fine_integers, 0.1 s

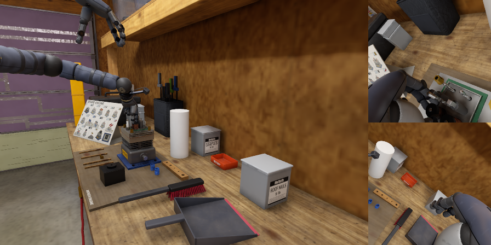R 436 73 573, 0 0 -100, 100 0 0, 96, tips 15 -12 123, 21 106 124, 4 106 125, -13 107 122, -28 104 102. L 647 433 227, -1 0 -100, -52 -85 0, 13, tips 16 -34 124, 24 -61 125, 6 -63 125, -10 -41 62, -21 -40 56. Base. Camera 290 -642 482, 52 82 -23, 85 -53 1
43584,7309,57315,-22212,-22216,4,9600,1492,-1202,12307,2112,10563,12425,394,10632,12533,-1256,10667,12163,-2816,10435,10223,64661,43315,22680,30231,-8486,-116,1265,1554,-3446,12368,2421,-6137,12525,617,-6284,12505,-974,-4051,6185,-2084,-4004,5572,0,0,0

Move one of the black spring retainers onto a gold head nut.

43525,7281,57338,-22214,-22215,-7,9600,1492,-1200,12307,2112,10562,12425,393,10631,12533,-1256,10666,12164,-2816,10434,10224,64658,43243,23250,30224,-8506,-83,0,1754,-6046,11268,2121,-4637,11925,517,-4984,11905,-974,-4051,5885,-2087,-3952,5450,0,0,-3
